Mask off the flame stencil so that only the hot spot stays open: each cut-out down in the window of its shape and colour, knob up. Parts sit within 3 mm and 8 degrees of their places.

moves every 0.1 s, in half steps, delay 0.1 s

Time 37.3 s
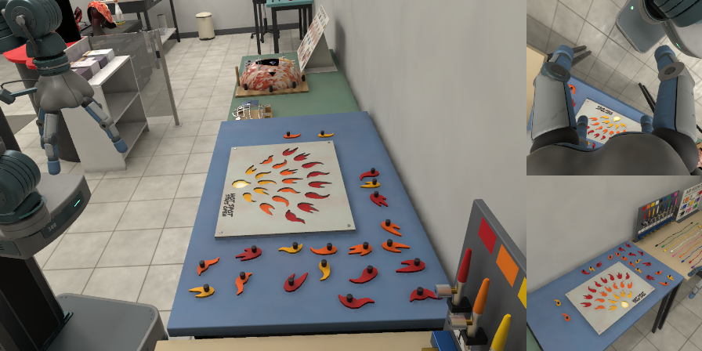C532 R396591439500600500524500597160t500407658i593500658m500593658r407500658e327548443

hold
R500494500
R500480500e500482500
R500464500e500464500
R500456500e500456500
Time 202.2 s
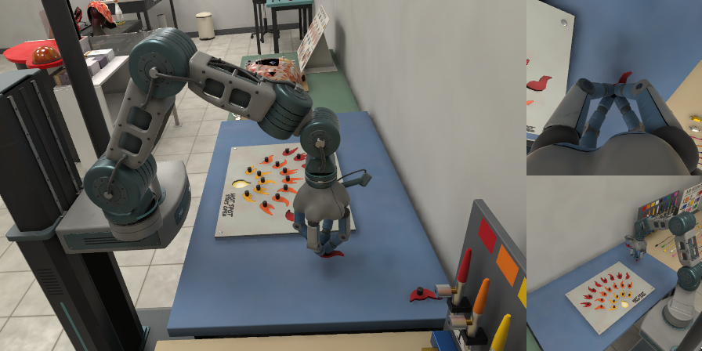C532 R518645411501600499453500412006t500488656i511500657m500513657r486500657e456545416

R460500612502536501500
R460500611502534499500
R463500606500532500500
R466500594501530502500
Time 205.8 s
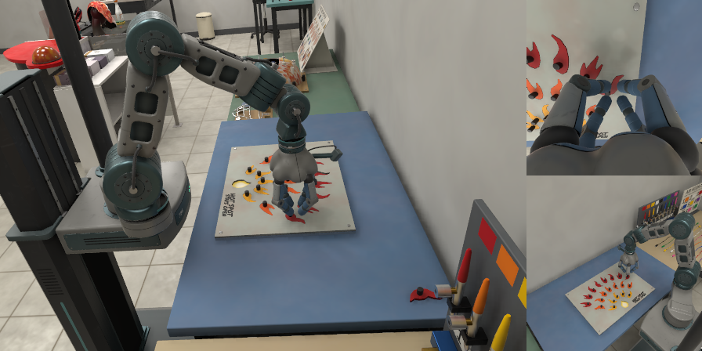C532 R511645441501600500428501430021t500480657i520500658m500520657r480500657e452542427

R582502407499466496500
R582500407498466494500
R580498407498466494500
R582500407498466494500
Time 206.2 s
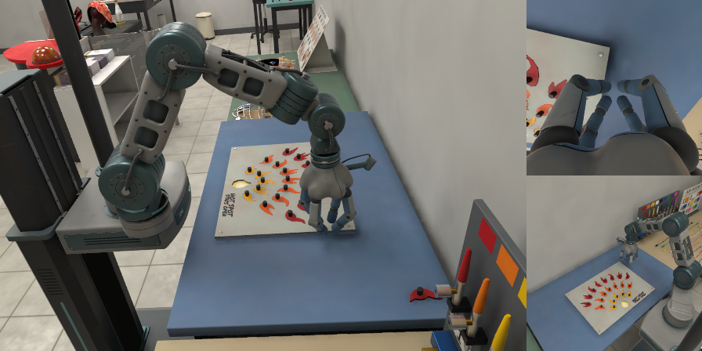C532 R526645423502600500446502416021t500480657i520500658m500520657r480500657e461546422

R583502409496464495500e556548464
R581502409496464495500
R580500407496466495500
R581504411496468495500
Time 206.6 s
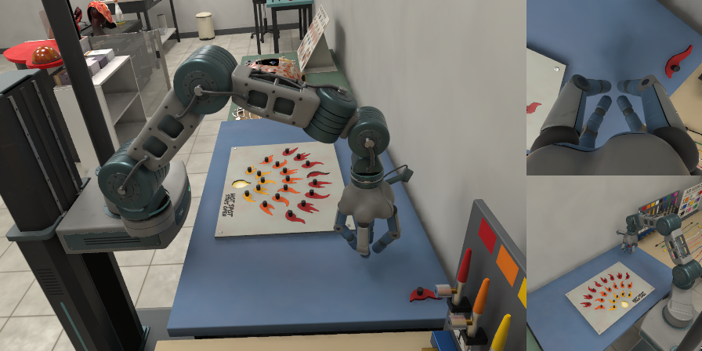C532 R544645403505600500469502405021t500480657i520500658m500520657r480500657e474556415

R577510417497468497500
R561514434497474497500
R540518458499484496500
R521514480499492496500
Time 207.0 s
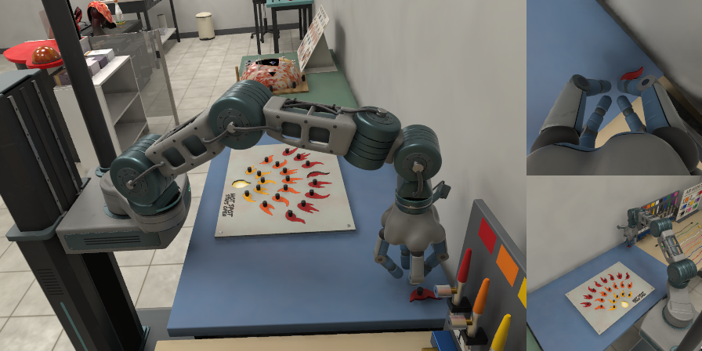C532 R559647385507600500491501400021t500480657i520500658m500520657r480500657e487570408

R511506493
hold
hold
hold
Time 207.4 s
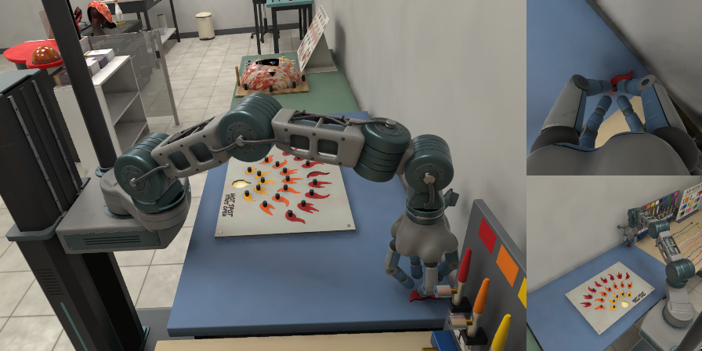C532 R562649383508600500495501400021t500480657i520500658m500520657r480500657e489574406

hold
R498512499
R495524497
R497524497
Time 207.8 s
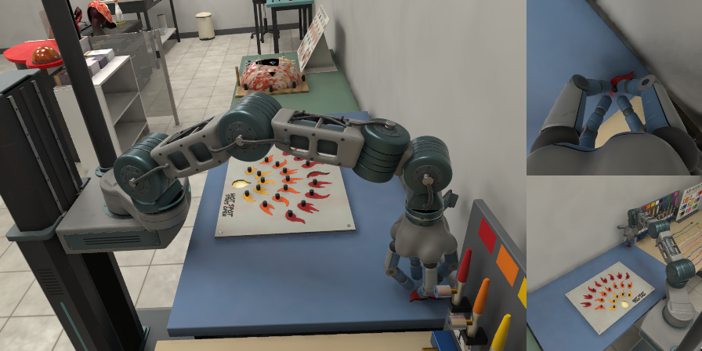C532 R562651382508600500495500400021t500480657i520500658m500520657r480500657e489574406

R500516500
hold
hold
hold
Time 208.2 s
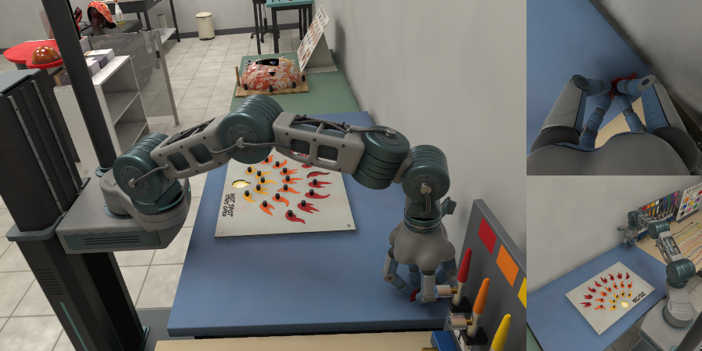C532 R562653382508600500495500400021t500480657i520500658m500520657r480500657e489575406

Rt500504500i495500500m500496500r504500500
hold
Rt500504500i495500500m500496500r504500500
Rt500504500i494500500m500495500r504500500
Rt500504500i495500500r504500500
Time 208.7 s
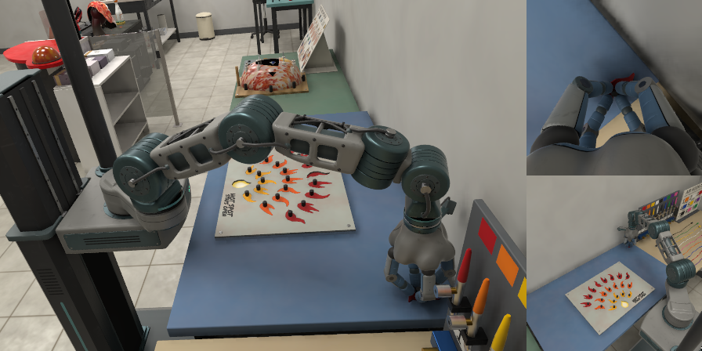C532 R562653382508600500495500400013t500484657i516500658m500516657r484500657e489574406

Rt500504500i494500499m500495500r504500500
Ri499500499m500500501r499500500
Rt500503498i493500496m500494497r506500497
R500502500t500507496i486500493m500488493r512500493
Rt500510494i482500490m500482489r518500490
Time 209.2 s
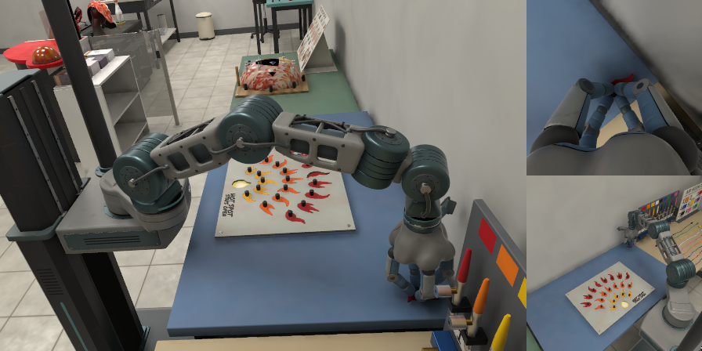C532 R562653382508600500495500400008t500487657i513500658m500514658r485500657e489574406

Rm500484490r516500491
hold
Rm500485491
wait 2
R500484500
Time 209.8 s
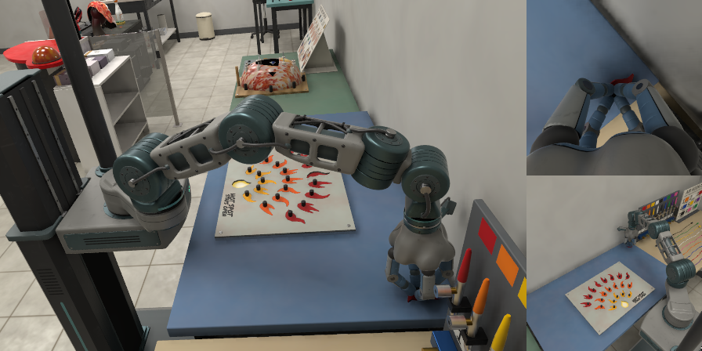C532 R562654382508600500495500400006t500488657i511500657m500513657r486500657e489575406

R499468502
R491458521500498500500
R485458545e478462518
R474472580498498501500e465454532
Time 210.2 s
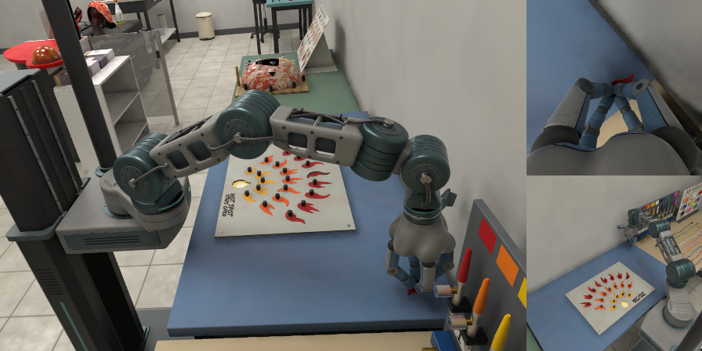C532 R561648384508600500495500400006t500488657i511500657m500513657r486500657e488571407

R463490608501496502500
R459498621501496502500
R459500623501496502500
R459500621501496502500
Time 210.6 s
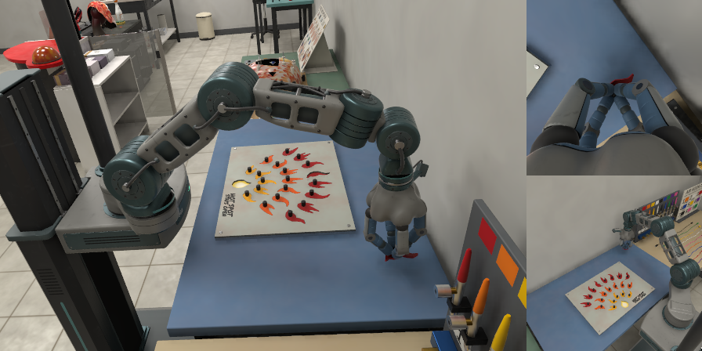C532 R554645405508600500498500400006t500488657i511500657m500513657r486500657e480560416

R459500621501496502500
R459500621
R459500623501496502500
R461498621e478486548
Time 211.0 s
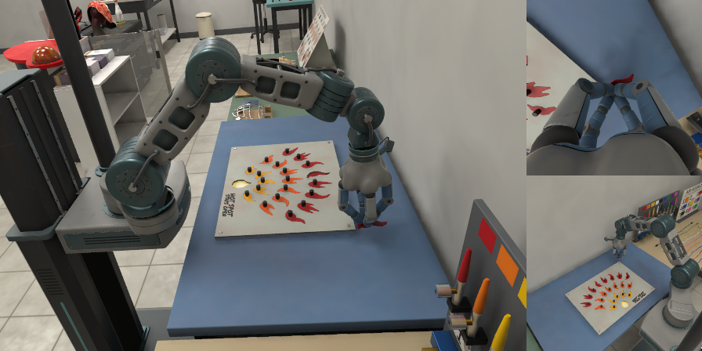C532 R545645431508600500500499400006t500488657i511500657m500513657r486500657e473553427

R461498621501496502500e482494547
R459500621501496502500
R459500623502496501500
R459500623502496501500
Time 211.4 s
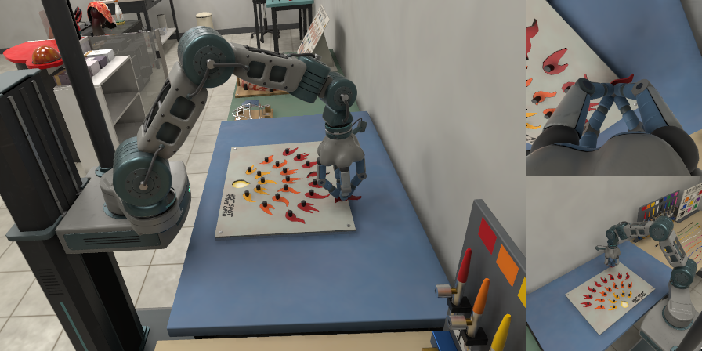C532 R536645457507600500503499400006t500488657i511500657m500513657r486500657e469550438

R461500621500496500500
R463500614500496500500
R466502603501496502500
R474506573
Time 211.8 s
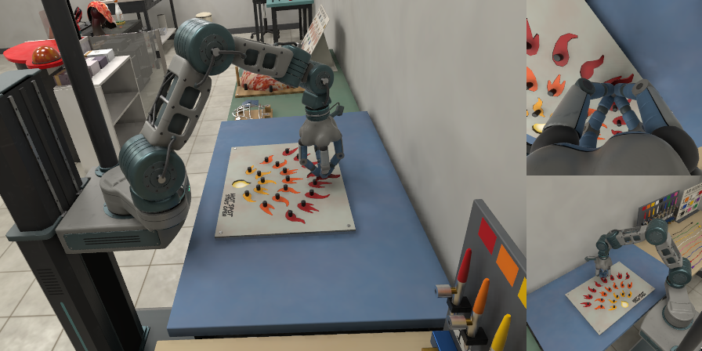C532 R528645483507600500506500400006t500488657i511500657m500513657r486500657e468548449

R485512544
R495508518
R499502504500498500500
R500500500
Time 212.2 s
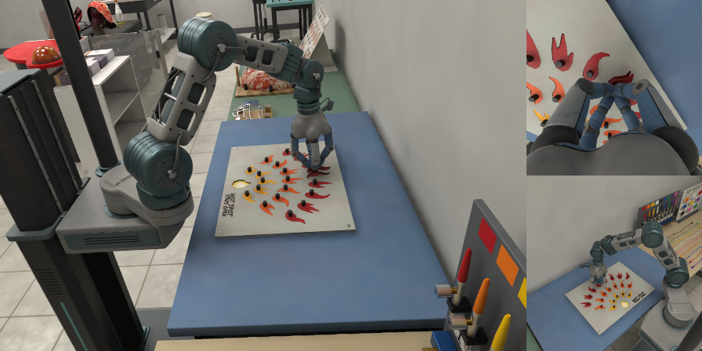C532 R524646494506600500507500400006t500488657i511500657m500513657r486500657e468549455

hold
R499502498
R499510496
R497520497
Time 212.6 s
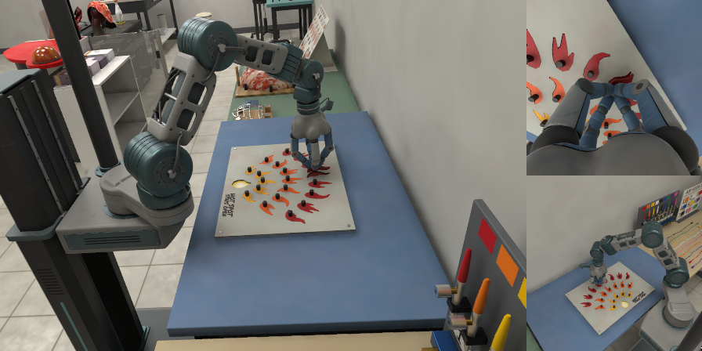C532 R524647494506600500507500400006t500488657i511500657m500513657r486500657e468549456

R498520499
R498516501
R500512500
R500510500
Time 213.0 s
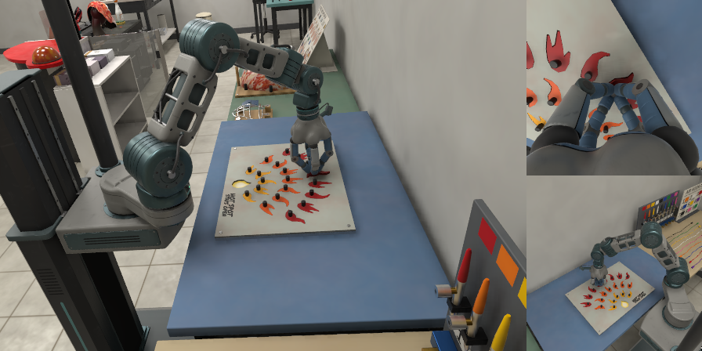C532 R524650494506600500507500400006t500488657i511500657m500513657r486500657e469550456

R500508500502502499500
hold
R501508498500500500500
Ri485500491m499485492
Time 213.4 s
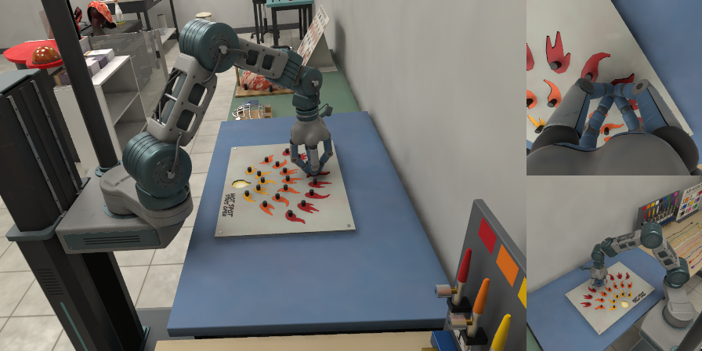C532 R524651494507600501507501400006t500487657i511500657m500512656r486500657e469550456

Rm499486492
Rm499486492
R500504500i485500492m499486492
R499502502m499486492
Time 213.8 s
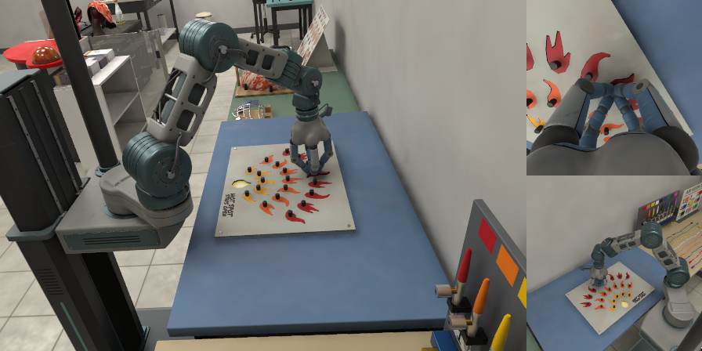C532 R524651494507600501507500400006t500487657i511500657m500512656r486500657e469550456

R498502501m499485492r516500491
R497502497m498485492
R499502496m498485492
R501502496m498485492
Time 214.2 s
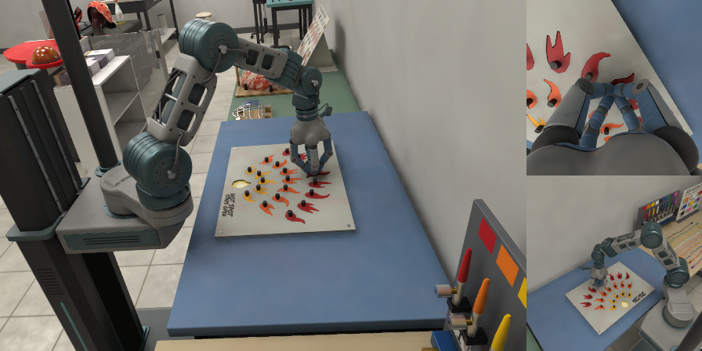C532 R523651494507600501507500400006t500487657i512500657m500512656r486500657e469550456

R503502497m498485492
R504504499m498485492
R504504501m498485491
R505504503m498485491
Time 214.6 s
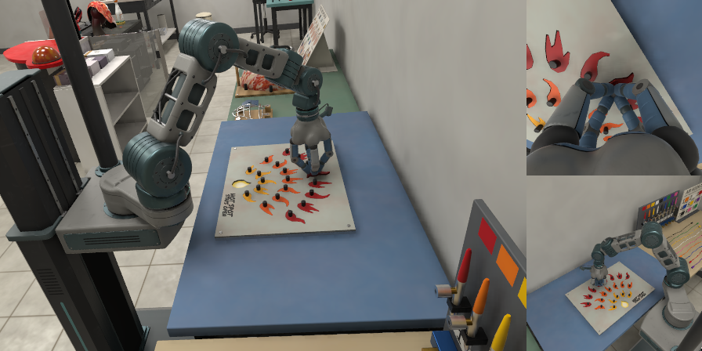C532 R524651494507600501507500400006t500488656i511500657m500513657r486500657e469550456

R501504504m498485491
Rm498485492
R498500499m498485492
R497502497m498485492
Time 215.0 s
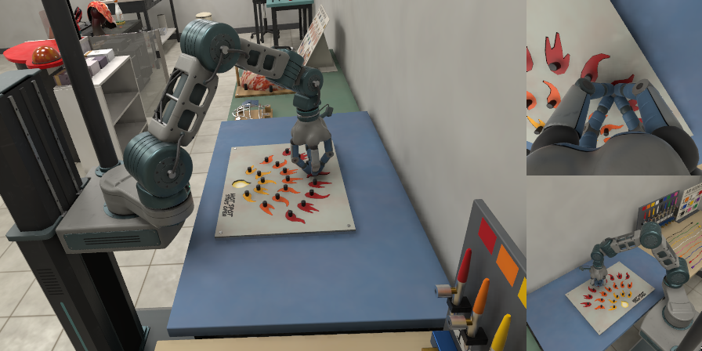C532 R524651494507600501507500400006t500488656i512500657m500513657r486500657e469550456

Rm498485491
R500502500m498485491
Rm498485491
R500502500m498485492
